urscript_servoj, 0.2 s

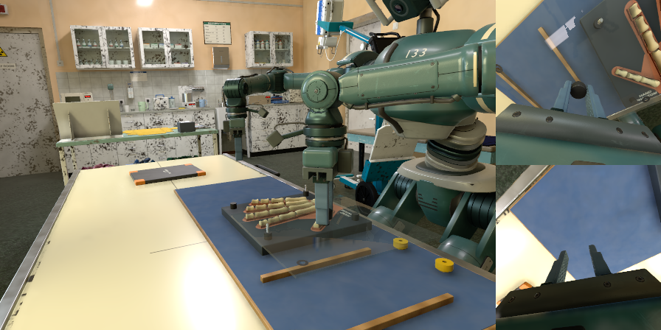R joints 99 64 -102 107 92 -85 63, 436 -315 849, 0 0 -100, 35 94 0, 40. L joints 89 45 -94 101 -92 86 9, 469 202 828, 0 1 -100, -72 -70 0, 27. Torso joints 291. Base. Camera 783 657 1034, -35 -91 -21, -93 37 -4
servoj([1.7193, 1.1248, -1.7822, 1.8670, 1.6070, -1.4775, 1.0927]) # right
rq_move(162) # right
servoj([1.5604, 0.7904, -1.6489, 1.7544, -1.5974, 1.4934, 0.1641]) # left
rq_move(193) # left
set_torso([0.291])
set_base([0.000, 0.000, 0.0000])

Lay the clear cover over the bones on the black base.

servoj([1.7182, 1.1257, -1.7824, 1.8675, 1.6062, -1.4755, 1.0923]) # right
servoj([1.5535, 0.6927, -1.6382, 1.7659, -1.6011, 1.4995, 0.2721]) # left
rq_move(213) # left
